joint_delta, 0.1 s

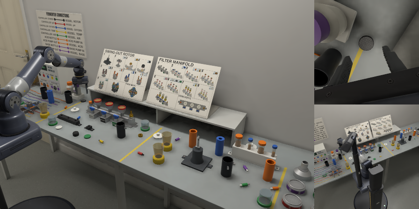R joints -12 68 42 0 70 -27, 679 134 77, 0 0 -100, 64 -77 0, 64. Torso joints 576. Base. Camera -587 -1347 853, 76 49 -43, 54 -84 -1

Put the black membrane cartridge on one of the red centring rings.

R500504499500497500500 B500500500
